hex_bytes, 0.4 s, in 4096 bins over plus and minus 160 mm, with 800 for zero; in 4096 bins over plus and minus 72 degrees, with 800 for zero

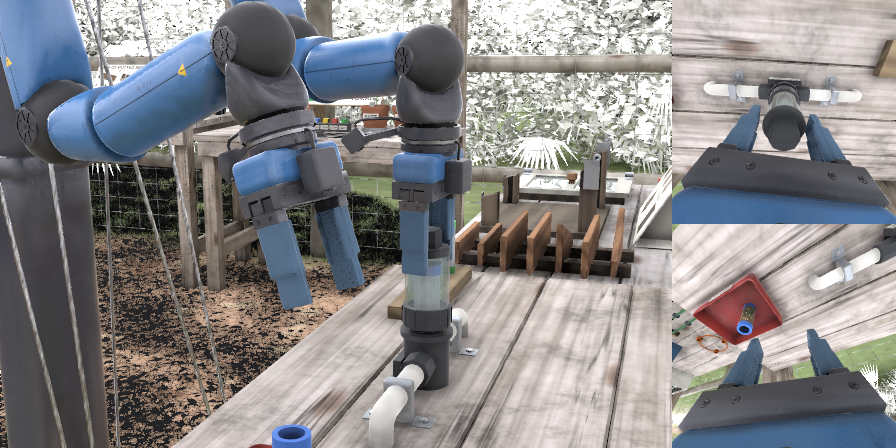R -15 215 732, 26 94 -22, 63 0 77, 62. L 103 248 952, 0 100 0, 48 0 88, 64. Base. Camera 402, 0 21 98, 100 1 0

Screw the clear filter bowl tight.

80080080080080080055E80B8057FC7FE8002BD518800800800
